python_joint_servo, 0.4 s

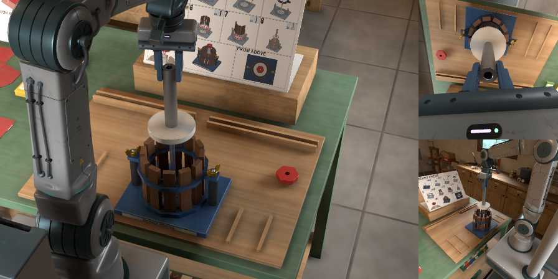R joints -6 -3 -11 111 -1 72 -20, 422 -34 378, 0 0 -100, -26 97 0, 27. Torso joints 545. Base. Camera -614 -482 1186, 71 25 -66, 33 -94 1
arm.servo_j([-0.103, -0.051, -0.188, 1.941, -0.013, 1.248, -0.343])
arm.gripper.move(0.027)
torso.move(0.545)
base.move(0.000, 0.000, 0.000)

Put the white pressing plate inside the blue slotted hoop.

arm.servo_j([-0.102, -0.044, -0.187, 1.964, -0.012, 1.220, -0.344])
arm.gripper.move(0.018)
